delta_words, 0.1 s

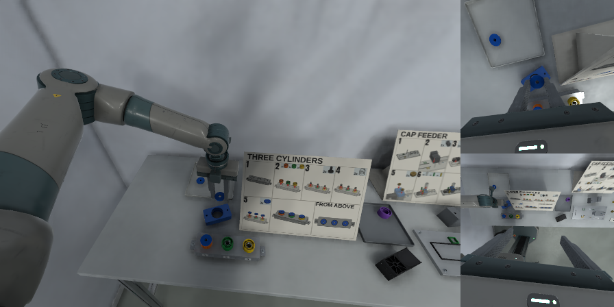R 278 -6 296, 0 100 0, 98 0 -22, 128. L -39 583 429, 0 100 1, 98 0 -18, 38. Base. Camera 699, 0 66 75, 100 0 0

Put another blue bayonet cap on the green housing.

R right 1 down 1 tipaway 0 L right 20 down 3 near 86 tipnear 1 cw 2 close 12 B500500500
